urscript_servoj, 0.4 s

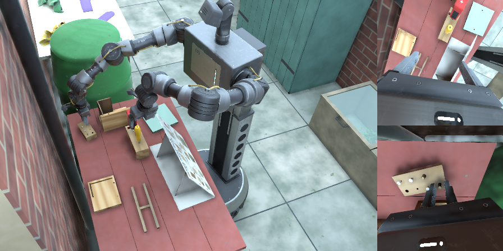R joints 78 24 -118 36 -61 18 109, 633 -407 49, -1 0 -100, 1 -100 0, 22. L joints 117 15 -104 103 -61 23 -86, 500 32 378, 0 -26 -97, -100 0 0, 101. Torso joints 836. Base. Camera 990 997 1576, -40 -52 -75, -81 58 4
servoj([1.3551, 0.4213, -2.0562, 0.6317, -1.0572, 0.3221, 1.9069]) # right
rq_move(204) # right
servoj([2.0349, 0.2636, -1.8193, 1.7914, -1.0687, 0.4050, -1.5085]) # left
rq_move(22) # left
set_torso([0.836])
set_base([0.000, 0.000, 0.0000])

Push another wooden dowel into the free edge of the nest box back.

servoj([1.3483, 0.4170, -2.0578, 0.6221, -1.0524, 0.3243, 1.9049]) # right
rq_move(255) # right
set_base([0.000, 0.000, 0.0005])
